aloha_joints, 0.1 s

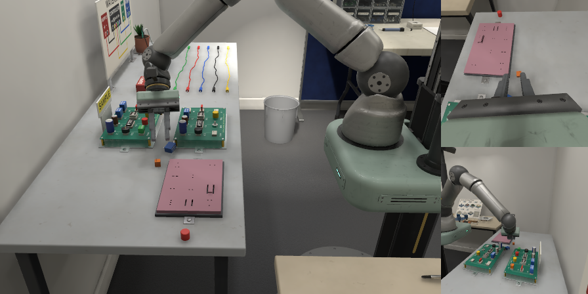R joints 25 50 17 87 31 66 -129, 589 8 71, -10 70 -71, 99 15 0, 25. Torso joints 447. Base. Camera 409 906 559, 2 -87 -50, -100 -2 0
[0.444, 0.873, 0.290, 1.511, 0.545, 1.158, -2.256, 0.23, 0.447, 0.000, 0.000, 0.000]

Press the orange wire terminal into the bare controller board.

[0.412, 0.925, 0.305, 1.491, 0.546, 1.122, -2.260, 0.23, 0.447, 0.000, 0.000, 0.000]
